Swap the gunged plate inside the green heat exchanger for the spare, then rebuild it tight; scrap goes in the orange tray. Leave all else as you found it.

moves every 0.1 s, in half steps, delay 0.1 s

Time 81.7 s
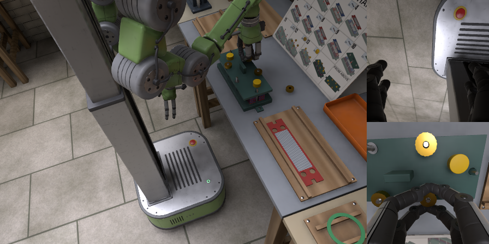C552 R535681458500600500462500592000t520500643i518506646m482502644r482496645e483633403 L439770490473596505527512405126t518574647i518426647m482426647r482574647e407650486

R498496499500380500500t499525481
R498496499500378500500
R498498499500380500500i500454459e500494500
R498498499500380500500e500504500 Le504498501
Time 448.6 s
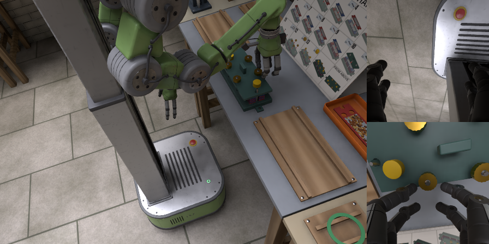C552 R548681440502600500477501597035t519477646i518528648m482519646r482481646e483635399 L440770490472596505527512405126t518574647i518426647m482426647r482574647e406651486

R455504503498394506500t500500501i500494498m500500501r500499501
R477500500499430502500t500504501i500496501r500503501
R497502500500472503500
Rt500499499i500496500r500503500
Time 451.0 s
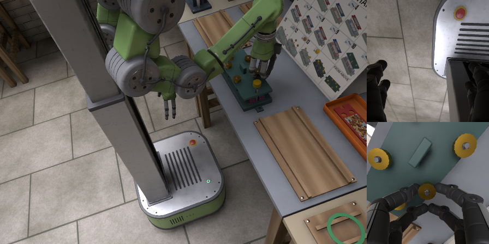C552 R543681437500600501557500582021t518481646i518518646m482507643r482493643e481639397 L439770490473596505527512405126t518574647i518426647m482426647r482574647e405652486

Rt500503499i500496499m500499500r500501500
Rt500499500i500501500m500501500r500499500
Rt500498500i500501500m500501500r500498500
R502500497t500498500i500502500m500502500r500498500
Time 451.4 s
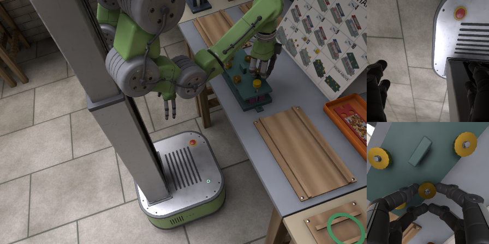C552 R544681437500600500558500582023t518480646i518519646m482507643r482493643e481639397 L439770490473596505527512405126t518574647i518426647m482426647r482574647e405652486

Rt500498500i500502500m500503500r500497500
Rt500496500i500505500m500508501r500493501
Rt500496500i500504500m500512502r500489502
Rt500496500i500502500m500511503r500489503
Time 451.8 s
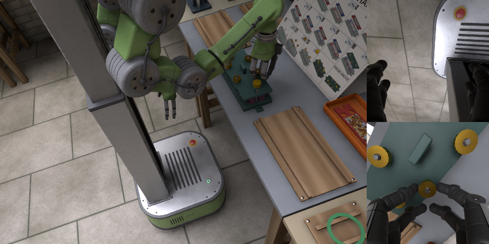C552 R544681436500600500558500581030t518477646i518523646m482513643r482488643e481639397 L439770489473596505527512405126t518574647i518426647m482426647r482574647e405652486

Rt500497500m500508502r500491502
R500500500500494500500t500499500m500505501
R502500507500458500500m500503501r500497501
R504500511500418500500t500501500
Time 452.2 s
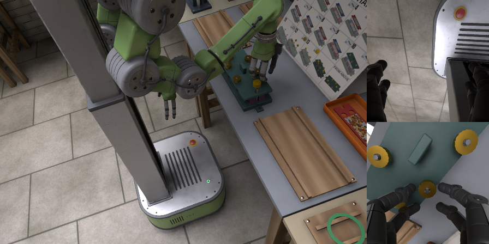C552 R544681436500600500557500582035t518474646i518524646m482522646r482478646e481639397 L439770489473596505527512405126t518574647i518426647m482426647r482574647e405652486

R505500514500398500500
R498500516500394500500t500502500
R489502517500392503500i500495499
R477502517499392504500i500494499e496478499
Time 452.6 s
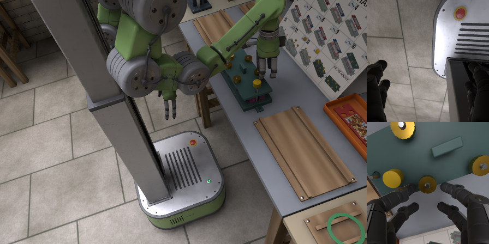C552 R547681439502600500496500600038t518475646i518528648m482524647r482476647e482636399 L439770489473596505527512405126t518574647i518426647m482426647r482574647e405652486

R465502513499390504500i500493498e490476497 Le507496501
R454504505498396506500t500502500i500494498m500497500r500503500
R479500501500432500500t500504500i500496500m500495500r500505500
R499500502499472502500m500495500r500505500
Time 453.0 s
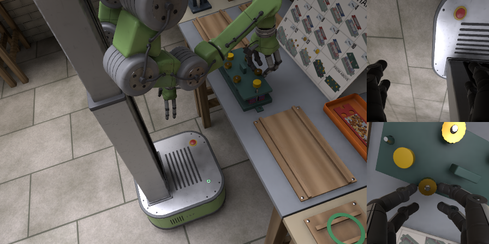C552 R543681442501600500429501570030t518476646i518522646m482523647r482477647e481632398 L438770490473596505527512405126t518574647i518426647m482426647r482574647e406651487

R506504502500494503500t500499500i500497501m500495500r500505500
Rt500502499i500498500m500496499r500504499
Rt500511496i500486495m500486494r500514494
Rt500519493i500475489m500476489r500524489
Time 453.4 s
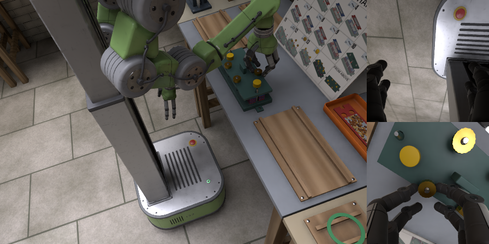C552 R543681443500600500420500561025t518478646i518519646m482517646r482483646e481631398 L439770489473596505527512405126t518574647i518426647m482426647r482574647e406651486

Rt500522491i500468483m500472485r500528485
R500500497500506500500t500522490i500468483m500480489r500520489
R504500495500530500500t500524489i500466482m500479488r500521488
R506498492500554500500
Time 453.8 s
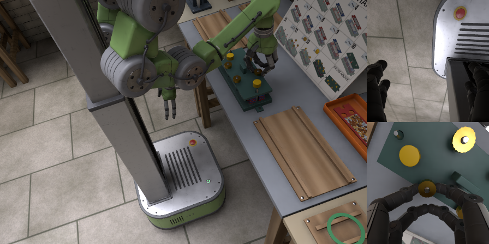C552 R543681443500600500423500564020t518482645i518517646m482505641r482495641e481632399 L439770489473596505527512405126t518574647i518426647m482426647r482574647e406651486

R506498489500568500500
R506498489500570500500t501524489m500479488r500521488
R503498490500570500500t501523490i500467483m500480489r500520489
R503498490500566500500t501522491i500468484m500481490r500519490
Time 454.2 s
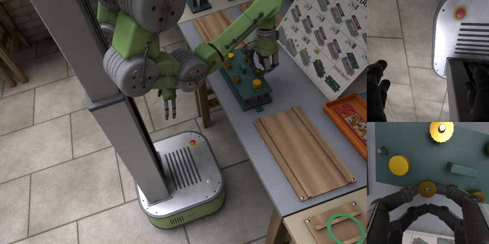C552 R544681441500600500455500589019t517482645i518517646m482505641r482495641e482634399 L439770490473596505527512405126t518574647i518426647m482426647r482574647e406651486

R501500493500544500500
Rt501520491i500470485m500484491r500516491
Rt501518493i499473488m500486493r500514493
Rt502517493i499475489m500488494r500512494
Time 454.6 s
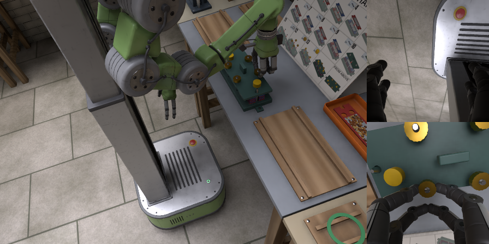C552 R545681440500600500485500599020t517482646i518518646m482505642r482495642e482636398 L439770489473596505527512405126t518574647i518426647m482426647r482574647e406651486

R500500497500506500500t502515494i499477490m500490495r500510495
R499500494500530500500i499478492m500491496r500509496
R500500490500556500500t501514495i499479492m500492496r500508496
R499500489500570500500i499479492e495508496
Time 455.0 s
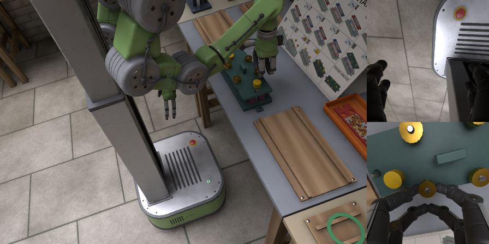C552 R545681439500600500498500600021t517481646i518518646m482506642r482494642e482636398 L439770489473596505527512405126t518574647i518426647m482426647r482574647e406651486

R496500489500574500500i499479491m500493496r500508496e494508495
R490500490500572500500t501513495i499481492m500493497r500507497e492510494
R490500490500566500500t501512495i498483493m500494497r500505497e492510494
R495500494500544500500i498483494m500495498r500505498
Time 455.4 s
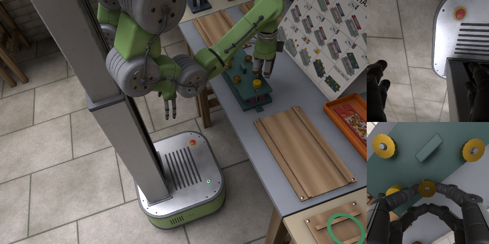C552 R544681437500600500547500588020t518481646i518518646m482506642r482494642e481638398 L439770489473596505527512405126t518574647i518426647m482426647r482574647e405652486

Rt501511496i498484494r500504498
Ri498483494r500505498
Rt501512495i498482493m500494497r500506497
Rt501509497i499486495m500495498r500505498
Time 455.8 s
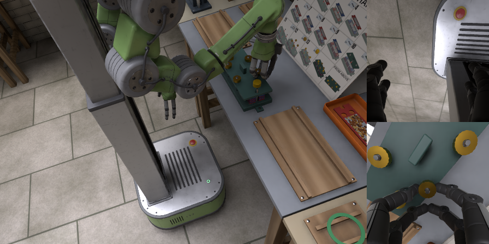C552 R544681436500600500558500582021t518481646i518518646m482506643r482494643e481639397 L439770489473596505527512405126t518574647i518426647m482426647r482574647e405652486

Rt500503499i499495498m500498499r500502499
Rt500499500i500501500m500501500r500499500
Rt500499500i500501500m500501500r500499500
Rt500498500i500502500m500502500r500498500
Rt500498500i500502500m500503500r500497500
Rt500495500i500505500m500508501r500492501
Rt501494500m500512503r500488503
Rt501494500i500503500m500512503r500488503
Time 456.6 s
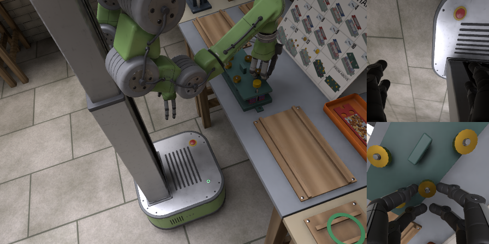C552 R544681436500600500558500581028t517477646i518522647m482510643r482489643e481638397 L439770489473596505527512405126t518574647i518426647m482426647r482574647e405652486

Rt501495500m500509502r500491502
Rt501498500
Rt500501500m500503501r500497501
hold
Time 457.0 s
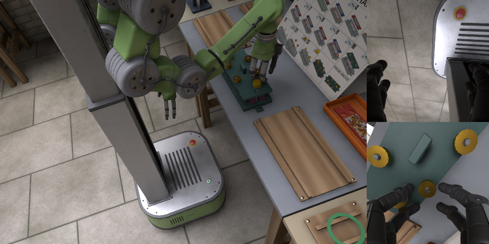C552 R544681436500600500558500581036t518472646i518525647m482524646r482477646e481639397 L439770489473596505527512405126t518574647i518426647m482426647r482574647e405652486

hold
Rt500501500m500501500
R498496499t500502499i500497499m500498499r500502499
R498484499t500505499i500492498m500492498r500507498
R500470500t500509498i500486496m500487496r500513496
R499456502500498500500t500500501i500503501m500503501r500496501
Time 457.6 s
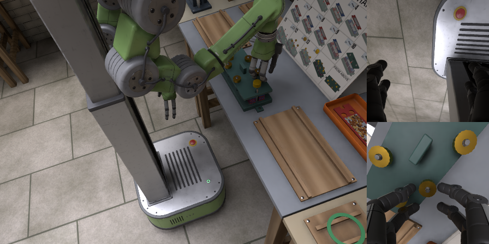C552 R544680436500600500558500581031t518475646i518522646m482522646r482479646e481638397 L439770489473596505527512405126t518574647i518426647m482426647r482574647e405652486

R497450500500492500500
R493464502500474500500
R489484504500452500500r500496501
R482496507500424500500m500502500
